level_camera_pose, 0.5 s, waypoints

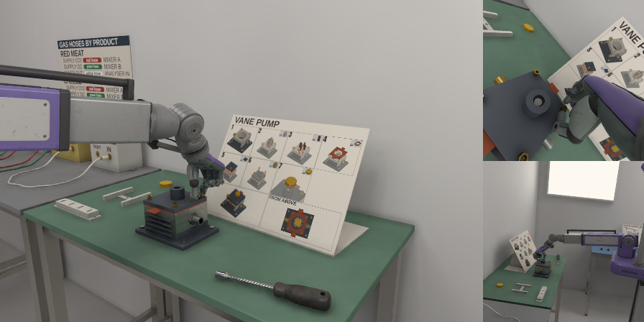R -103 323 903, -2 100 -2, 33 3 94, 4, tips 17 32 104, 18 64 105, 6 36 87, -9 31 78, -18 32 70. Base. Camera 1235, 0 25 97, 100 1 0
R474581476498600498533503594004t500500500i500500500m500500500r500500500l500500500 B500500500

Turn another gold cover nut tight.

R474581477500600500428500570004t501500500r500500499
